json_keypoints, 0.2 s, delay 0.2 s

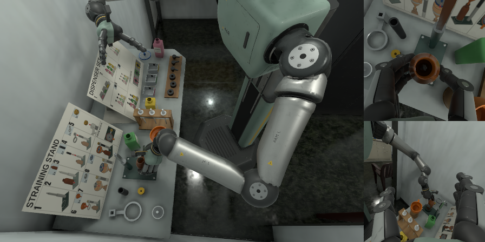R 510 -120 1296, -18 98 -11, 92 21 33, 126, tips 0 -75 145, 23 74 147, 0 74 147, -23 74 147. L 605 162 939, 54 -7 -84, -17 -98 -2, 49, tips 0 34 145, 23 -27 146, 0 -33 147, -23 -28 146. Base. Camera 500 471 1794, -13 -45 -88, -92 38 -6
{"right": {"points": [531.6, -237.7, 1309.4, 442.9, -135.5, 1271.8, 577.3, -105.3, 1320.4], "thumb": [0.0, -75.3, 145.1], "index": [23.0, 73.6, 146.7], "middle": [0.0, 73.6, 146.7], "ring": [-23.0, 73.6, 146.7]}, "left": {"points": [540.1, 171.4, 1039.2, 599.0, 128.2, 937.8, 611.0, 196.6, 939.4], "thumb": [0.0, 33.7, 144.5], "index": [23.0, -27.0, 146.1], "middle": [0.0, -33.4, 146.6], "ring": [-23.0, -27.6, 146.4]}, "base": [0.0, 0.0, 0.000]}

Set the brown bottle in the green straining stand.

{"right": {"points": [531.5, -237.7, 1309.4, 442.8, -135.4, 1271.7, 577.2, -105.3, 1320.4]}, "left": {"points": [539.4, 171.6, 1030.0, 599.6, 135.5, 928.9, 609.0, 189.5, 930.1], "thumb": [0.0, 10.5, 137.6], "index": [23.0, -17.0, 143.4], "middle": [0.0, -17.9, 143.5], "ring": [-23.0, -15.7, 143.4]}, "base": [0.0, 0.1, 0.000]}
